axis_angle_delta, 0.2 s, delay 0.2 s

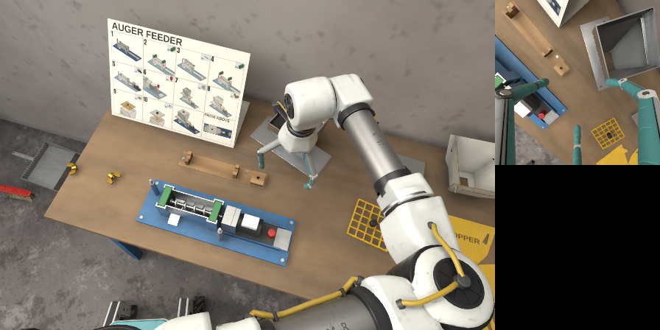R 471 -491 159, 8 -5 -100, 1 -100 5, 131, tips 0 -72 199, 62 36 199, -62 35 199. Base. Camera 72 -327 933, 46 -6 -89, -5 -100 4

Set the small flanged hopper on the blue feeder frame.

position: 12.2 -3.8 1.3; rotation: 0.08 -0.14 -0.99 33.0; gripper: 17.5; thumb: 0.0 -2.4 0.0; index: 2.2 1.2 0.0; middle: -2.2 1.3 0.0
base: 0.0 0.0 0.0
